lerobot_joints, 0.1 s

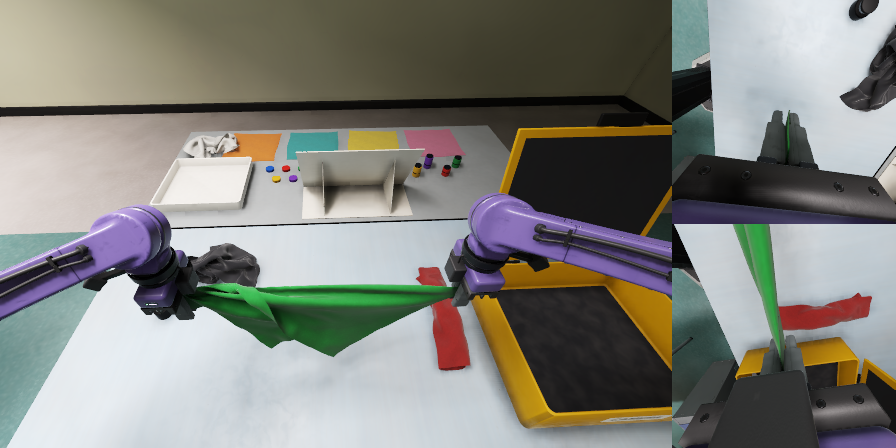R joints 110 49 66 112 -53 -93 -15, 465 -180 274, 0 0 -100, 98 21 0, 7. L joints 150 92 30 134 -55 -111 1, 358 333 275, -1 0 -100, 98 20 -1, 7. Torso joints 814. Base. Head 9 46. Camera 129 12 791, 69 10 -72, 15 -99 0
{"right_j1.pos": 110.1, "right_j2.pos": 48.6, "right_j3.pos": 66.1, "right_j4.pos": 111.5, "right_j5.pos": -52.8, "right_j6.pos": -92.8, "right_j7.pos": -15.2, "right_grip.pos": 7, "left_j1.pos": 149.5, "left_j2.pos": 92.2, "left_j3.pos": 29.9, "left_j4.pos": 133.7, "left_j5.pos": -55.3, "left_j6.pos": -111.5, "left_j7.pos": 0.5, "left_grip.pos": 7, "t1.pos": 813.8, "forward.pos": 0.0, "left.pos": 0.0, "turn_left.pos": 0.0, "pan.pos": 8.6, "tilt.pos": 45.8}

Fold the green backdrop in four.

{"right_j1.pos": 104.5, "right_j2.pos": 44.5, "right_j3.pos": 65.7, "right_j4.pos": 104.9, "right_j5.pos": -57.7, "right_j6.pos": -87.9, "right_j7.pos": -19.0, "right_grip.pos": 0, "left_j1.pos": 143.9, "left_j2.pos": 82.6, "left_j3.pos": 26.1, "left_j4.pos": 127.6, "left_j5.pos": -63.4, "left_j6.pos": -93.7, "left_j7.pos": -8.8, "left_grip.pos": 3, "t1.pos": 812.9, "forward.pos": 0.0, "left.pos": 0.0, "turn_left.pos": 0.0, "pan.pos": 8.6, "tilt.pos": 45.9}
